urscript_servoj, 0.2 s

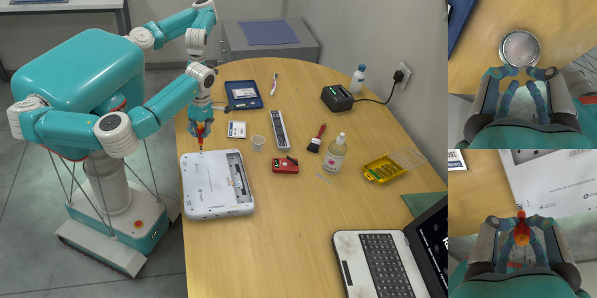R joints 106 22 -65 74 97 -101 -169, 478 16 884, -1 -1 -100, -43 -90 1, 17, tips 0 -16 122, 14 0 122, 0 15 122, -16 0 122. L joints 73 87 -45 141 -73 94 18, 313 290 840, 0 0 -100, 57 -82 0, 22, tips 0 18 123, 18 0 123, 0 -17 123, -18 0 123. Torso joints 251. Base. Camera 921 -764 1674, -30 65 -69, 90 44 3
servoj([1.8534, 0.3921, -1.1290, 1.2968, 1.6884, -1.7687, -2.9527]) # right
rq_move(221) # right
set_thumb([0.000, -0.016, 0.122]) # right
set_index([0.014, 0.000, 0.122]) # right
set_middle([0.000, 0.015, 0.122]) # right
set_ring([-0.016, 0.000, 0.122]) # right
servoj([1.2775, 1.5242, -0.7849, 2.4686, -1.2703, 1.6354, 0.3190]) # left
rq_move(211) # left
set_thumb([0.000, 0.018, 0.123]) # left
set_index([0.018, 0.000, 0.123]) # left
set_middle([0.000, -0.017, 0.123]) # left
set_ring([-0.018, 0.000, 0.123]) # left
set_torso([0.251])
set_base([0.000, 0.000, 0.0000])

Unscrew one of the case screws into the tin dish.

servoj([1.8629, 0.3943, -1.1219, 1.2908, 1.6943, -1.7788, -2.9552]) # right
rq_move(251) # right
set_thumb([0.001, 0.007, 0.107]) # right
set_index([-0.017, 0.008, 0.099]) # right
set_middle([0.005, -0.021, 0.092]) # right
set_ring([0.013, 0.010, 0.103]) # right
servoj([1.2771, 1.5246, -0.7848, 2.4695, -1.2714, 1.6347, 0.3192]) # left
set_thumb([0.000, 0.017, 0.124]) # left
set_middle([0.000, -0.018, 0.124]) # left
set_base([0.000, 0.000, -0.0001])
